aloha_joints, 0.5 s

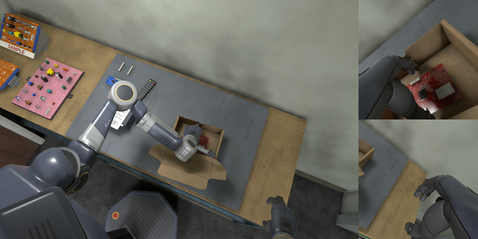R joints 76 76 -64 107 82 -73 1, 483 -289 1133, 12 6 -99, 90 42 14, 52, tips 15 13 125, 24 80 125, 7 80 125, -10 41 66, -22 39 60. L joints 19 84 -115 89 47 -77 115, 531 99 907, 0 0 -100, -87 -49 0, 92, tips 14 7 124, 24 -101 126, 7 -100 125, -10 -42 64, -22 -40 58. Torso joints 642. Base. Camera 260 -92 1949, 25 28 -93, 75 -66 0
[0.326, 1.467, -2.006, 1.545, 0.815, -1.345, 2.002, 0.96, 0.014, 0.007, 0.124, 0.024, -0.101, 0.126, 0.007, -0.100, 0.125, -0.010, -0.042, 0.064, -0.022, -0.040, 0.058, 1.331, 1.321, -1.122, 1.874, 1.434, -1.282, 0.012, 0.54, 0.015, 0.013, 0.125, 0.024, 0.080, 0.125, 0.007, 0.080, 0.125, -0.010, 0.041, 0.066, -0.022, 0.039, 0.060, 0.642, 0.000, 0.000, 0.000]

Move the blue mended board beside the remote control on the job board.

[0.369, 1.646, -1.863, 1.647, 0.986, -1.453, 1.912, 0.96, 0.015, 0.006, 0.124, 0.024, -0.100, 0.126, 0.007, -0.101, 0.125, -0.010, -0.041, 0.065, -0.021, -0.040, 0.059, 1.329, 1.318, -1.120, 1.874, 1.431, -1.284, 0.011, 0.54, 0.016, 0.013, 0.124, 0.024, 0.081, 0.125, 0.007, 0.080, 0.125, -0.010, 0.041, 0.066, -0.022, 0.039, 0.060, 0.642, 0.000, 0.000, 0.000]
